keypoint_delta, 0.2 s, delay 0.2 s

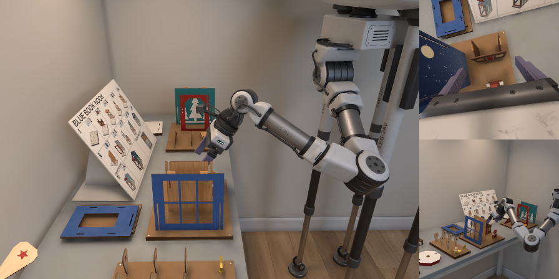R -32 474 812, -57 82 -1, -2 0 100, 110. Base. Camera 588, 0 45 89, 100 0 0

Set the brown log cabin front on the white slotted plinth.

R470539499502500499501501499 B500500500
